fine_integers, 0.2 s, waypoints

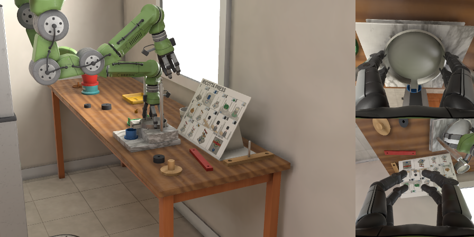R 563 -202 1134, 34 0 -94, 11 99 4, 29, tips 18 -23 146, 18 22 147, -18 22 146, -18 -23 147. L 575 37 850, 0 0 -100, 1 -100 0, 120, tips 19 68 148, 18 -68 147, -18 -68 147, -18 67 147. Base. Camera -258 -1965 1540, 41 86 -30, 90 -43 0
56341,-20161,113401,1620,27912,302,2926,1842,-2279,14640,1842,2246,14652,-1842,2235,14648,-1842,-2278,14652,57540,3668,84966,-31407,-230,16,12017,1923,6791,14755,1842,-6827,14732,-1842,-6771,14739,-1842,6724,14734,0,0,0

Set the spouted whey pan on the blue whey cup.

56371,-20145,113404,1619,27912,290,2936,1842,-2245,14559,1842,2280,14661,-1842,2269,14657,-1842,-2311,14660,57546,3668,84793,-31393,-241,12,12266,1925,6898,14750,1842,-6934,14729,-1842,-6878,14736,-1842,6831,14732,3,7,1
